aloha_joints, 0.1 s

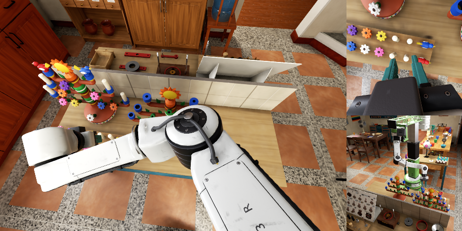R joints -32 66 -105 88 45 -78 98, 555 563 178, 30 18 -94, 53 -85 1, 32. Torso joints 599. Base. Head 20 63. Camera 502 217 720, 43 16 -89, 34 -94 0
[-0.551, 1.158, -1.827, 1.532, 0.791, -1.362, 1.708, 0.34, 0.599, 0.000, 0.000, 0.000, 0.352, 1.100]

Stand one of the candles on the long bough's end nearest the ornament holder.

[-0.707, 1.093, -1.808, 1.323, 0.748, -1.345, 1.864, 0.34, 0.599, 0.000, 0.000, 0.000, 0.353, 1.099]
